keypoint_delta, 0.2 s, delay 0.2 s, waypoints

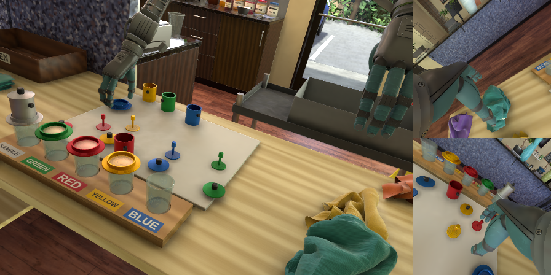R -206 378 844, 0 100 0, -53 0 -85, 72, tips 15 3 124, 24 90 125, 7 90 125, -10 41 66. L 267 148 414, 0 100 0, 45 0 89, 96, tips 15 12 123, 21 -106 124, 4 -106 125, -13 -107 122. Camera 471, 8 49 87, 99 -15 0

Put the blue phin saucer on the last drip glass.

R477526590503499504497500497t500499500i500500500m500500500r500500500 L500500500500500500500500500
